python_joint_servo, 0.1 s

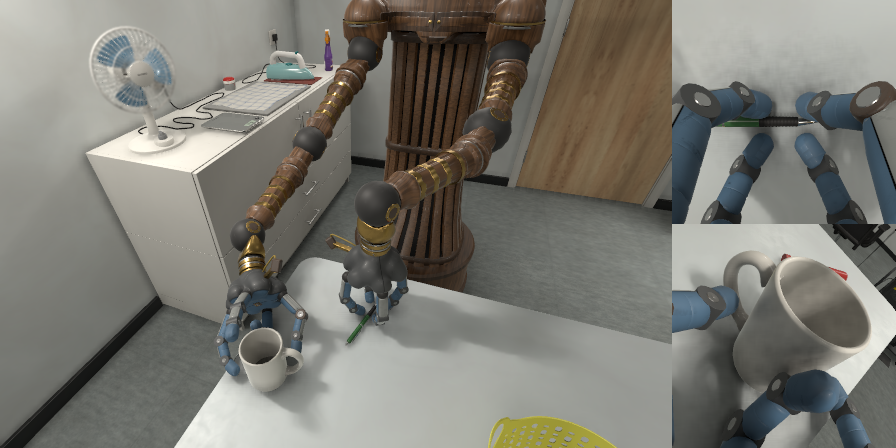R joints 10 61 -33 32 84 -35 43, 1114 -111 38, 75 55 -35, 50 -83 -23, 105, tips 0 -62 179, 140 0 160, 0 62 179, 26 0 114. L joints 1 79 -68 32 -114 92 -119, 908 47 18, 0 0 -100, -85 -53 0, 35, tips 0 27 179, 27 0 179, 0 -28 178, -28 0 179. Torso joints 151. Camera 1411 181 647, -73 -32 -60, -37 93 -4
right.servo_j([0.181, 1.064, -0.580, 0.550, 1.464, -0.603, 0.752])
right.gripper.move(0.105)
right.move_thumb(0.000, -0.062, 0.179)
right.move_index(0.140, 0.000, 0.160)
right.move_middle(0.000, 0.062, 0.179)
right.move_ring(0.026, 0.000, 0.114)
left.servo_j([0.022, 1.378, -1.191, 0.566, -1.993, 1.603, -2.082])
left.gripper.move(0.035)
left.move_thumb(0.000, 0.027, 0.179)
left.move_index(0.027, 0.000, 0.179)
left.move_middle(0.000, -0.028, 0.178)
left.move_ring(-0.028, 0.000, 0.179)
torso.move(0.151)

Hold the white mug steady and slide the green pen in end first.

right.servo_j([0.188, 1.060, -0.586, 0.566, 1.454, -0.605, 0.768])
right.gripper.move(0.104)
left.servo_j([0.020, 1.375, -1.193, 0.558, -1.994, 1.599, -2.085])
left.gripper.move(0.038)
left.move_thumb(0.000, 0.029, 0.179)
left.move_index(0.028, 0.000, 0.179)
left.move_middle(0.000, -0.029, 0.179)
